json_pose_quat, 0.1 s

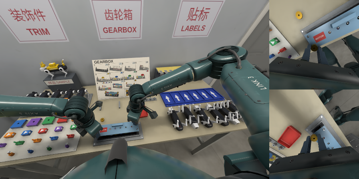R 360 -55 81, 1 1 -100, -88 48 0, 22. L 319 153 83, -1 0 -100, -67 -74 0, 23. Base. Head -8 42. Camera 112 -12 537, 74 -10 -67, -14 -99 0
{"right": {"position": [0.360, -0.055, 0.081], "rotation": [0.005, -0.510, 0.860, 0.000], "gripper": 0.022}, "left": {"position": [0.319, 0.153, 0.083], "rotation": [0.001, 0.934, -0.358, -0.002], "gripper": 0.023}, "base": [0.000, 0.000, 0.000], "head": [-0.139, 0.731]}

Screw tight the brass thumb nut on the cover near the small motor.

{"right": {"position": [0.359, -0.055, 0.082], "rotation": [0.001, -0.274, 0.962, 0.002], "gripper": 0.000}, "left": {"position": [0.322, 0.153, 0.083], "rotation": [-0.004, 0.917, -0.398, 0.001], "gripper": 0.038}, "head": [-0.140, 0.729]}
